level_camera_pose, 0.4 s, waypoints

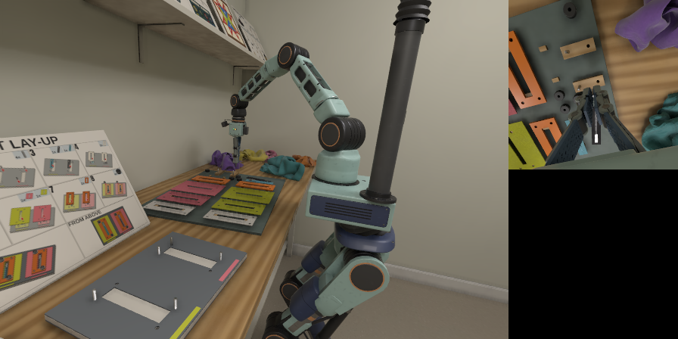R -74 265 1251, -1 100 0, 24 0 97, 4. Base. Camera 359, 2 24 97, 100 -6 0
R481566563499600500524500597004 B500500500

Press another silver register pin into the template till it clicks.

R481562527499600500526500596001
